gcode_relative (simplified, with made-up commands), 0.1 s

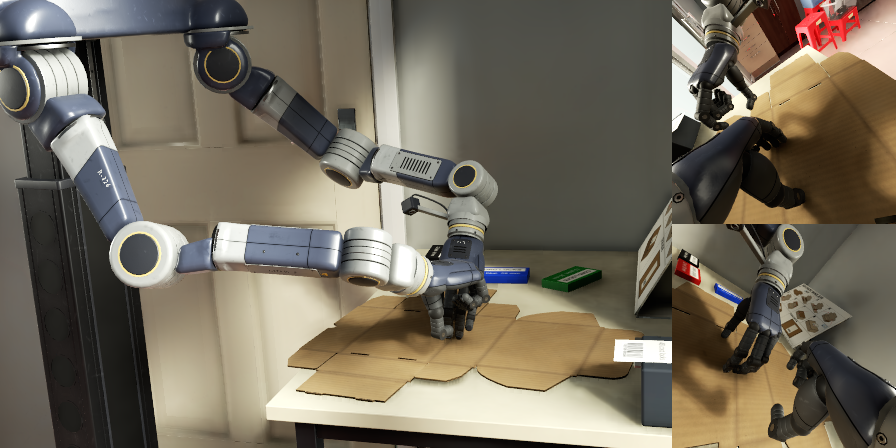R 598 73 58, 16 39 -91, 33 84 42, 35, tips 15 13 111, 16 82 112, 6 44 74, -10 40 66, -22 39 59. L 526 165 17, -9 -3 -100, -25 97 0, 72, tips 15 -3 125, 21 -90 126, 4 -90 124, -12 -93 122, -27 -93 108. Base. Camera 1125 -1115 498, -52 83 -21, 85 51 -7

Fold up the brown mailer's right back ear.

T1 G91 G1 X1.5 Y-23.7 Z1.0 A-3.3 B1.3 C1.6 S35.0
T2 G91 G1 X0.0 Y0.0 Z0.0 A0.0 B0.0 C0.0 S72.3
